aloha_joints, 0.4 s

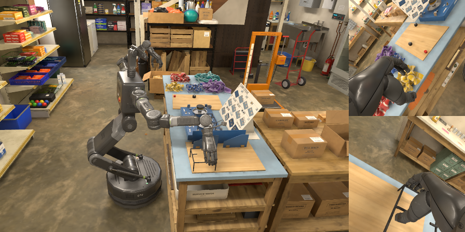R joints 95 90 -81 64 -124 84 -100, 332 -799 78, 16 5 -99, -25 -96 -9, 79, tips 15 0 124, 21 94 125, 4 94 125, -12 94 122, -27 89 109. L joints 110 92 -63 109 116 -93 -13, 333 400 244, 0 1 -100, -77 64 0, 53, tips 15 -13 124, 24 -81 125, 6 -81 125, -10 -40 66, -22 -39 59. Torso joints 237. Base. Camera -266 -1750 962, 30 82 -49, 94 -33 3
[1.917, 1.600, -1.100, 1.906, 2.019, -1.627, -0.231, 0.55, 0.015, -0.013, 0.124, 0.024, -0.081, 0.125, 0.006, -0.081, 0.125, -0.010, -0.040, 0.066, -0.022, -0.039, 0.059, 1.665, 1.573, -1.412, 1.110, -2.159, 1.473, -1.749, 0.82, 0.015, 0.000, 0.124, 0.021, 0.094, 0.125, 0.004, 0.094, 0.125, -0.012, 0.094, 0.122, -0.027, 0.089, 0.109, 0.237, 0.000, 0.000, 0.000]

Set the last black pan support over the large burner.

[1.917, 1.600, -1.100, 1.905, 2.018, -1.627, -0.231, 0.55, 0.015, -0.012, 0.124, 0.024, -0.080, 0.125, 0.006, -0.080, 0.125, -0.010, -0.040, 0.065, -0.021, -0.039, 0.059, 1.640, 1.581, -1.429, 1.119, -2.141, 1.442, -1.727, 0.56, 0.015, 0.010, 0.124, 0.021, 0.078, 0.125, 0.004, 0.080, 0.125, -0.012, 0.078, 0.122, -0.027, 0.088, 0.109, 0.237, 0.000, 0.000, 0.000]
